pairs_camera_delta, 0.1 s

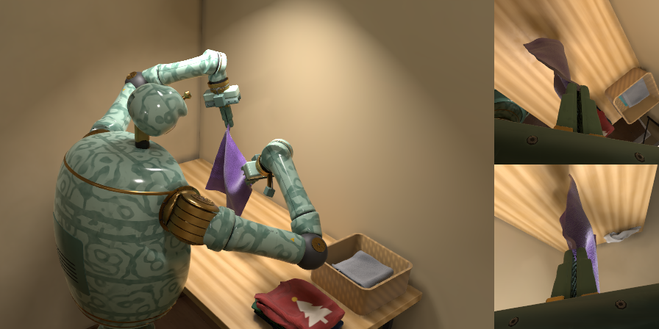R 10 51 1635, -35 38 86, -89 14 -43, 3. L -60 -137 1740, 22 87 43, 96 -11 -27, 3. Base. Camera 1041, 6 -91 -42

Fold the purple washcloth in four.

R: position x=+5 y=-3 z=-18 rotation rx=-4.3 ry=+0.7 rz=-5.7 grip=-3 | L: position x=-13 y=+14 z=+1 rotation rx=-0.4 ry=-7.1 rz=-2.6 grip=-2 | base forward=+0 left=+0 turn_left=+0.0
